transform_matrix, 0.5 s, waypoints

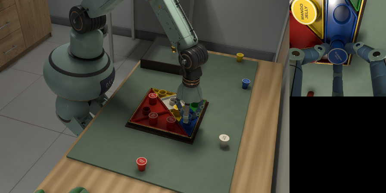R 480 -208 75, 0 0 -100, 91 -41 0, 28, tips 0 -22 146, 19 11 147, -19 11 146. Base. Camera 675 -1141 857, -29 75 -59, 93 37 0
matrix: 0.411 0.912 -0.001 0.480 0.912 -0.411 0.004 -0.208 0.003 -0.003 -1.000 0.075; gripper: 0.028; thumb: 0.000 -0.022 0.146; index: 0.019 0.011 0.147; middle: -0.019 0.011 0.146
base: 0.000 0.000 0.000

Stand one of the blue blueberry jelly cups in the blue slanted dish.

matrix: 0.412 0.911 -0.002 0.479 0.911 -0.412 0.005 -0.208 0.004 -0.003 -1.000 0.056; gripper: 0.013; thumb: 0.000 -0.017 0.144; index: 0.011 0.006 0.143; middle: -0.012 0.008 0.144
